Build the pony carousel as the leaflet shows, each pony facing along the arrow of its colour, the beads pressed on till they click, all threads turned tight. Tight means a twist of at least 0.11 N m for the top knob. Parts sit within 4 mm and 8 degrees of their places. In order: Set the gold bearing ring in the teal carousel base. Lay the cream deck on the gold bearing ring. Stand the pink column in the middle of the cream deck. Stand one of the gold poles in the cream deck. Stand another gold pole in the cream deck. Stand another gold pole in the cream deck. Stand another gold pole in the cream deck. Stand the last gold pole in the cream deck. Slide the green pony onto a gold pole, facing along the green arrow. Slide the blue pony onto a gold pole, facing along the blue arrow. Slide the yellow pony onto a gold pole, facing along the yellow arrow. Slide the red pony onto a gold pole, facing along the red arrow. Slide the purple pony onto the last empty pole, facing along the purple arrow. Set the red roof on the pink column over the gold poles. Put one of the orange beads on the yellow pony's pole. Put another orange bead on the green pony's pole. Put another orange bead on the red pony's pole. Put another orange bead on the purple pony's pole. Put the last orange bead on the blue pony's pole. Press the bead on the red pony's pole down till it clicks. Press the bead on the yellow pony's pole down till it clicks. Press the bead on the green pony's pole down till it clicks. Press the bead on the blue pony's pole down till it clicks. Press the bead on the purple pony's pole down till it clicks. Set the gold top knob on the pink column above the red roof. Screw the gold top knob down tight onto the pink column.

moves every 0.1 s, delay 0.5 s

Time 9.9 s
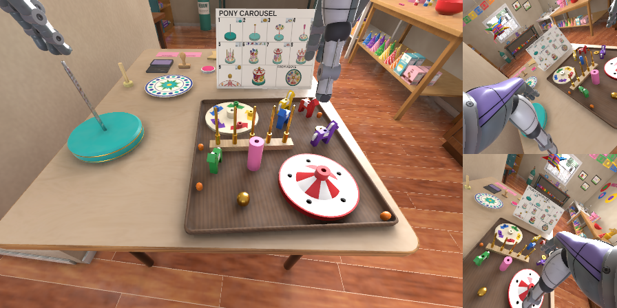C547 R529525309500600500519500598096t515488623i521606624m504606625r487607622e595495263 L441521302500600500481500402096t515512623i521394624m504394625r487393622e379508242 E512547

hold
R500497500e499502503 L500497500
R500490499e498506509 L500491499e500489496
R500482499e496505512 L500482499e500478493
R500476499e494500511 L500475499501500500500e501470490
R500473500e492496510 L500472500e502467490
R499474500e492493508 L500473500e502468491
R500478500e494492506 L500478500e501472494
R500479501e494492505 L500479500e501473494
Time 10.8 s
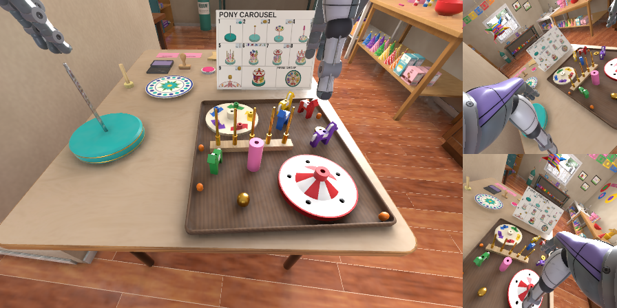C547 R529524309500600500519500598096t515488623i521606624m504606625r487607622e594500267 L441520302500600500481500402096t515512623i521394624m504394625r487393622e380506241 E512547

R500478501e493493506 L500479501e501473494
R500483501e495492503 L500483501e501476496
R500491501e499493501 L500490501499500500500e500483498
L500498501e500493500
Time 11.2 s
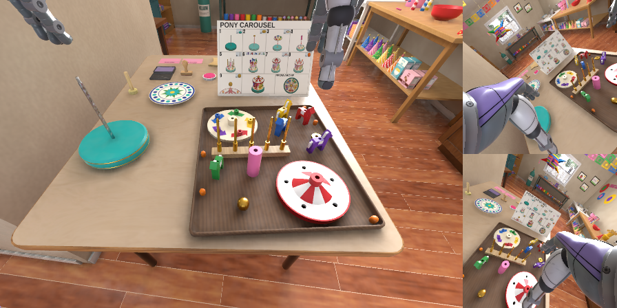C547 R529523311500600500519500598096t515488623i521606624m504606625r487607622e591507272 L441519304500600501481501402096t515512623i521394624m504394625r487393622e381502239 E512547

hold
hold
R500499500
hold
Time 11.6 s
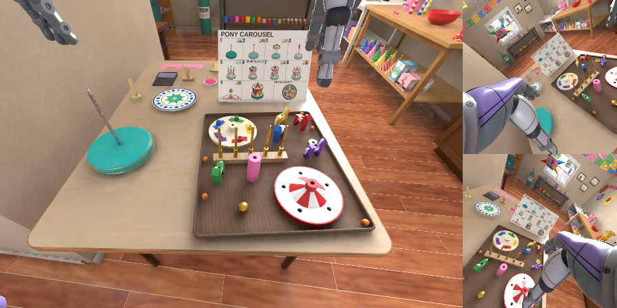C547 R530524313500600500519500598096t515488623i521606624m504606625r487607622e590512275 L441520306500600500481500402096t515512623i521394624m504394625r487393622e382501240 E512546

R500500500 B503501504
B509505516
B518511532
B527518547
B534522559
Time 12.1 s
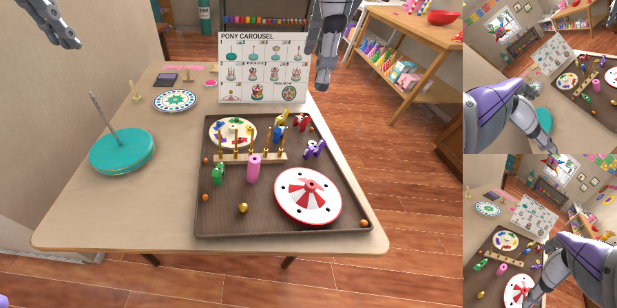C547 R530525314500600500519500598096t515488623i521606624m504606625r487607622e590512275 L441521307500600500481500402096t515512623i521394624m504394625r487393622e382501240 E512547

B539525567
B541527573
B542528575
B540527571
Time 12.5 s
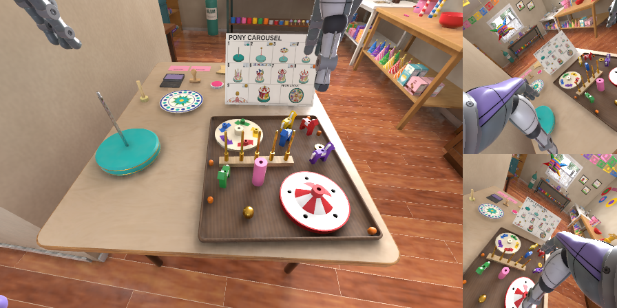C547 R529525314500600500519500598096t515488623i521606624m504606625r487607622e587512280 L441520306500600500481500402096t515512623i521394624m504394625r487393622e380501240 E512546

B536524563
B529519552
B521513539
B513508524
